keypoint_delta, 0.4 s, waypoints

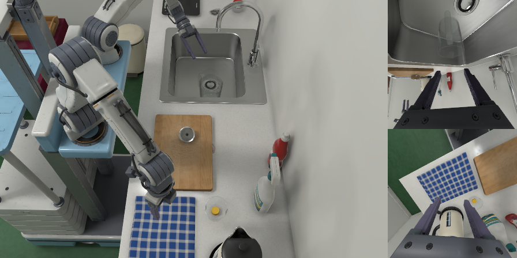R -80 917 350, 0 100 0, 51 0 86, 58. L 38 1118 1204, 48 53 -70, 82 0 57, 59. Camera 2110, 1 83 56, 100 -1 0

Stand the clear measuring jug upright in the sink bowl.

R500500500 L484424522499499499499499500
